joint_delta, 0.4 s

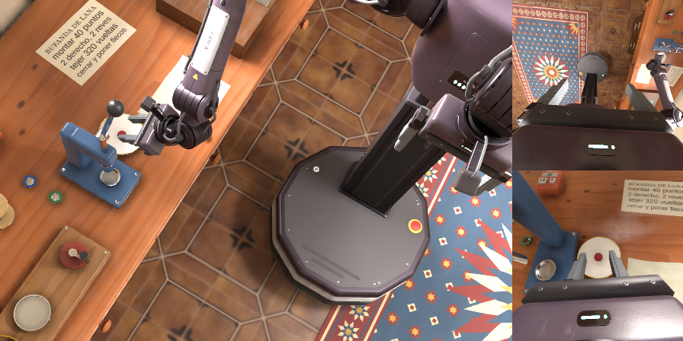R joints 2 63 -49 77 -15 -62 147, 337 -619 63, 10 -72 -68, -99 -14 0, 42. L joints 170 1 -124 92 -48 78 -172, 368 -64 693, 0 0 -100, -1 -100 0, 110. Torso joints 918. Camera 832 -219 1497, -37 -6 -93, -49 86 13

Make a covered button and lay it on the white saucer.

R381534665666373396575518 L501498499497500503499500 T499
